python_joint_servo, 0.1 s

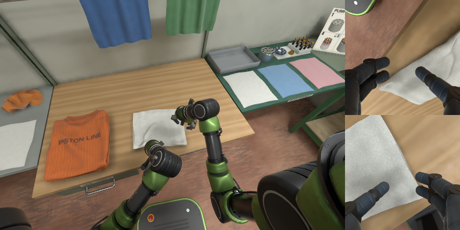R joints -5 0 128 30 -92 130, 493 -137 904, 21 -3 -98, -47 -88 -7, 40, tips 0 -29 145, 12 28 147, -12 28 146. L joints -54 -7 131 -51 -103 -103, 370 -1 886, 27 -11 -96, 77 63 15, 39, tips 0 29 145, 12 -28 147, -12 -28 146. Torso joints 568. Base. Head -10 55. Camera 103 -13 1563, 56 -10 -82, -17 -98 0
right.servo_j([-0.088, 0.008, 2.232, 0.523, -1.609, 2.275])
right.gripper.move(0.040)
right.move_thumb(0.000, -0.029, 0.145)
right.move_index(0.012, 0.028, 0.147)
right.move_middle(-0.012, 0.028, 0.146)
left.servo_j([-0.948, -0.129, 2.280, -0.887, -1.793, -1.803])
left.gripper.move(0.039)
left.move_thumb(0.000, 0.029, 0.145)
left.move_index(0.012, -0.028, 0.147)
left.move_middle(-0.012, -0.028, 0.146)
torso.move(0.568)
base.move(0.000, 0.000, 0.000)
head.move(-0.175, 0.960)

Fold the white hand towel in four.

right.servo_j([-0.038, 0.013, 2.199, 0.583, -1.596, 2.425])
left.servo_j([-0.967, -0.078, 2.236, -0.890, -1.864, -1.779])
left.move_index(0.012, -0.027, 0.147)
head.move(-0.175, 0.959)
